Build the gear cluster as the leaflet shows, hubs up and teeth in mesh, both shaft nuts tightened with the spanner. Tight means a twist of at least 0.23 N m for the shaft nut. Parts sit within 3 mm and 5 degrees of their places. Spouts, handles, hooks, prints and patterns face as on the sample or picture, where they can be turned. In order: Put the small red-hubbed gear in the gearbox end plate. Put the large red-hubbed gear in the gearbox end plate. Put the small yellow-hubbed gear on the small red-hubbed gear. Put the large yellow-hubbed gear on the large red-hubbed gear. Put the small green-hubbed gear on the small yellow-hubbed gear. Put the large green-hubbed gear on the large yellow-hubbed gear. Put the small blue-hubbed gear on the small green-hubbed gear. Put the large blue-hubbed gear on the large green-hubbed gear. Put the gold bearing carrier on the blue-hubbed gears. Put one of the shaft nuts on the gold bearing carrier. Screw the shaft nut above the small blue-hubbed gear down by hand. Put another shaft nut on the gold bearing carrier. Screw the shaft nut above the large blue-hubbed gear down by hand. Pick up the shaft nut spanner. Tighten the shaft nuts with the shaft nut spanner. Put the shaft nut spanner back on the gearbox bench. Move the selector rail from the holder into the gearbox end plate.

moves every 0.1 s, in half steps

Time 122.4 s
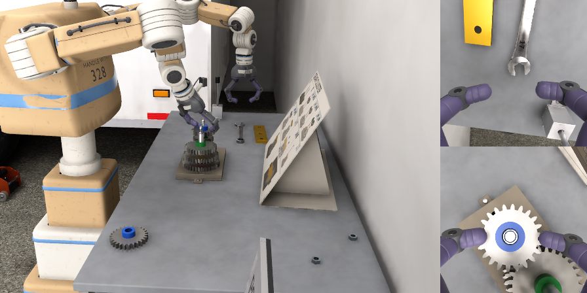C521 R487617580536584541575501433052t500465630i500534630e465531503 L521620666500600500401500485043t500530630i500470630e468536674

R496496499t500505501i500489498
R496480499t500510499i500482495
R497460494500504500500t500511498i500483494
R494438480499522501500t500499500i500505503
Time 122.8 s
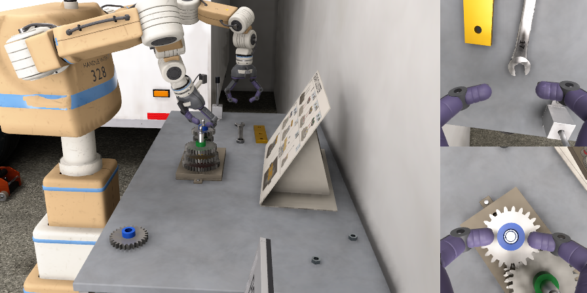C521 R487613580536584541574501433027t500474630i500519626e464529503 L521621666500600500401500485043t500530630i500470630e468536674

R489430459497540503500i500511505
R482448431497554503500i500511504e475436506
R479474409496562504500t500499500
R476496397496564504500
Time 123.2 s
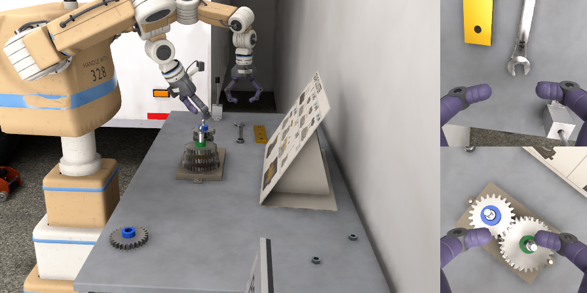C521 R485603567546585525546501411042t500470630i500529630e459516503 L520620666500600500401500485043t500530630i500470630e468536674

R477508396497564506500
R477516396497564506500e486476509
R475522395496566507500e485474513
R476524397497566506500e492486509
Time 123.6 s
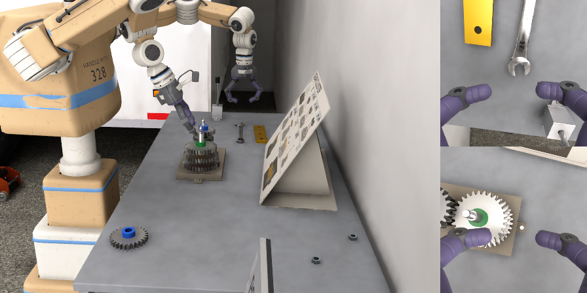C521 R480606545548588502502501400042t500470630i500529630e456511504 L521621666500600500401500485043t500530630i500470630e468536674

R476526400499564507500e501504493
R476528400500566506500e501502490
R476530400500564506500e500498486
R477528399500564506500e502506474
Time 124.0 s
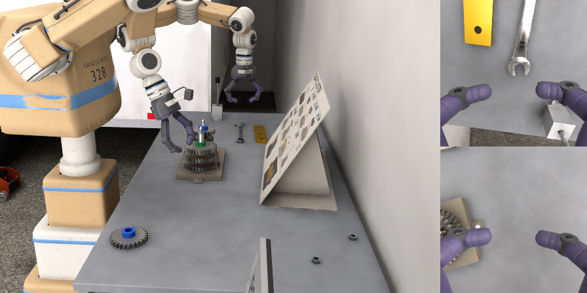C521 R476612523540590481457501410042t500470630i500529630e456510503 L521620666500600500401500485043t500530630i500470630e468536674

R476528400500564506500
R476530400503564506500
R477530402504564504500
R477528402503562503500
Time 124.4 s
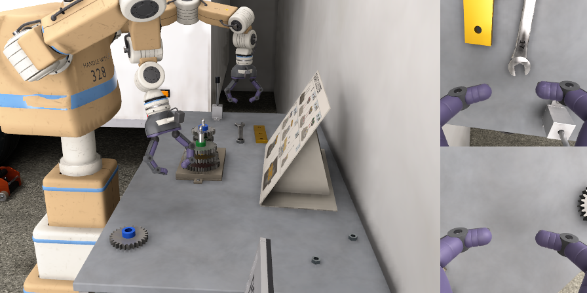C521 R471619502525592468421500439042t500470630i500529630e457515490 L521620666500600500401500485043t500530630i500470630e468536674

R477528405503562503500
R479524417503552503500
R484518435501540501500
R489510459500526500500
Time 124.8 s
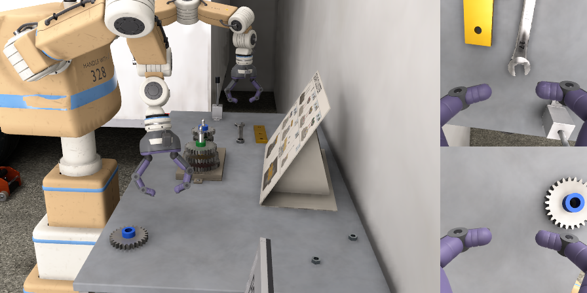C521 R467625485510593463404500474042t500470630i500529630e454520475 L521620666500600500401500485043t500530630i500470630e468536674

R492504479500514500500
R497500492501506499500
hold
hold
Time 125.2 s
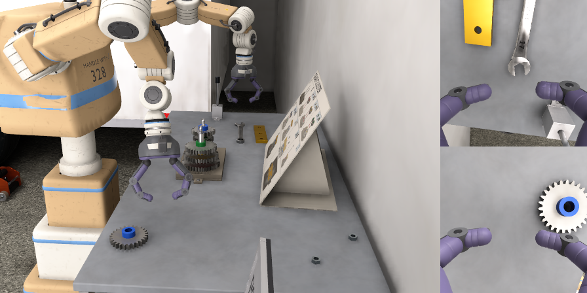C521 R466626482507593464402500480042t500470630i500529630e453521473 L521620666500600500401500485043t500530630i500470630e468536674

R497496500
B500500499
B500499489
B501499472
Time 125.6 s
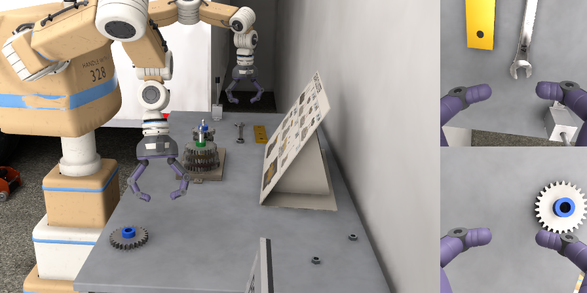C521 R464625480507593463402500482042t500470630i500529630e451521472 L522621663501600500401500487043t500530630i500470630e469536673

B501498455
B501498448
B501498451
R497498500 B501498462
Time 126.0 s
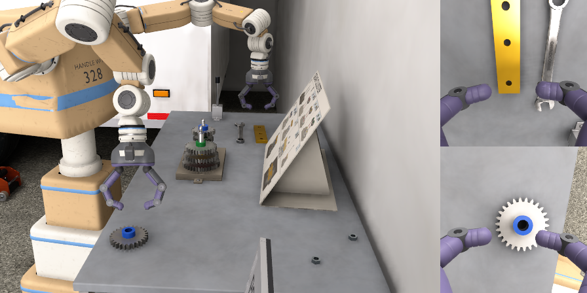C521 R450625470502593463400500496042t500470630i500529630e437521464 L534620643500600500400500501043t500530630i500470630e482536661

B501499480
hold
L497498503
hold
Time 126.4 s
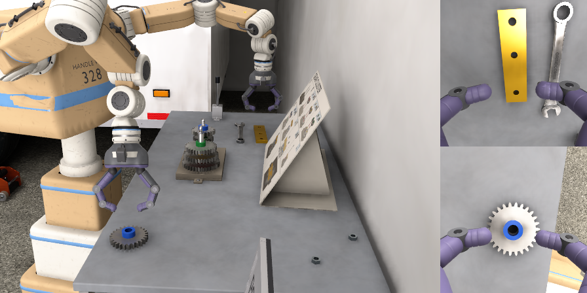C521 R448625469501593463400500498042t500470630i500529630e433521462 L535620640500600500400500503043t500530630i500470630e485536658

hold
hold
R497510500500504500500
R499524501500508500500
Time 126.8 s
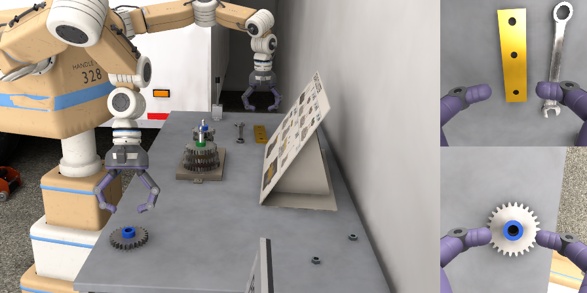C521 R448627469500593463400500500042t500470630i500529630e434522462 L535620640500600500400500503043t500530630i500470630e485536658

R499534501500510500500
R499538499500512500500e517542499
R497532500e511542494
R497524500e505534491
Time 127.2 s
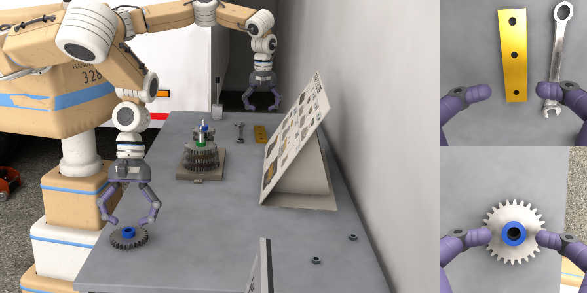C521 R448635469497593463400500506042t500470630i500529630e437530462 L535620640500600500400500503043t500530630i500470630e485536658

R497510500
hold
R497498500
hold
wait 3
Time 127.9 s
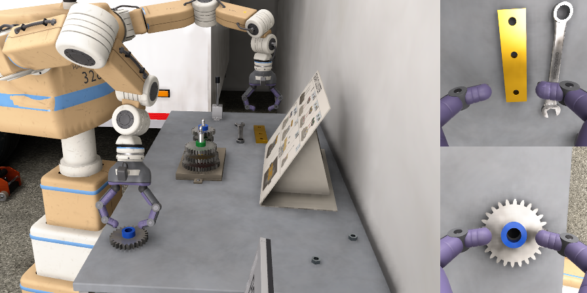C521 R448636469498593463400500506042t500470630i500529630e437532462 L535620640500600500400500503043t500530630i500470630e485536658

R497498503
hold
hold
hold
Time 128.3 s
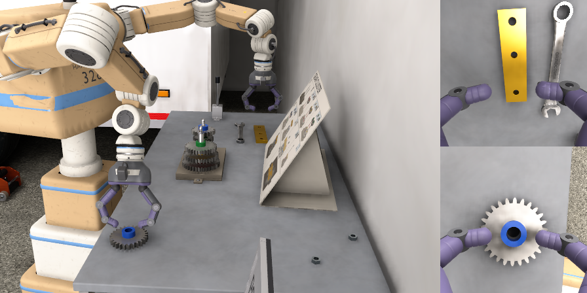C521 R448636469498593463400500506042t500470630i500529630e437532462 L535620640500600500400500503043t500530630i500470630e485536658

R497510500t500507500i500495500
R497522500499502499500
R497524500i500495500
R497518500t500502500i500495500
